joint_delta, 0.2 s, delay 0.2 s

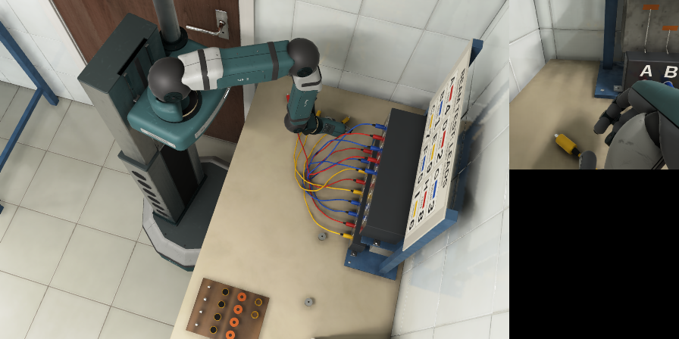R joints -39 83 101 -56 55, 453 364 857, 2 64 -76, 100 -3 0, 14, tips 17 26 106, 17 68 107, 6 44 74. Torso joints 877. Base. Camera 575 -499 2420, -18 33 -93, 88 47 -1

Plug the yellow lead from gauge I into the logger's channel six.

R480538411551494499t500500499i500501500m500500500 B500500500
